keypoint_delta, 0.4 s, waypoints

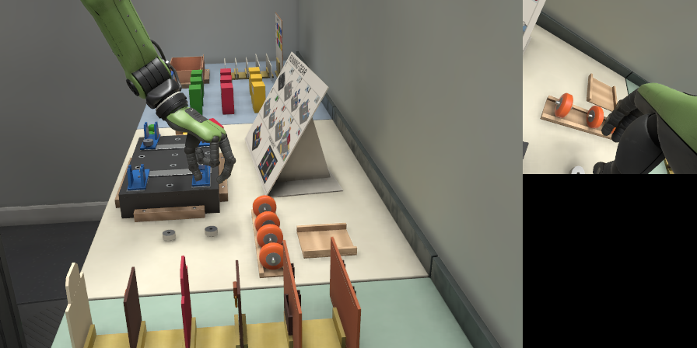R -114 443 1035, 2 99 -14, 95 -6 -30, 34, tips 15 22 124, 24 71 125, 6 71 125, -10 40 66. Base. Camera 566, -1 39 92, 100 3 0

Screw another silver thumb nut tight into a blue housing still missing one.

R505555463491498523484507535t500500500i500500500m500499500r500500500 B500500501
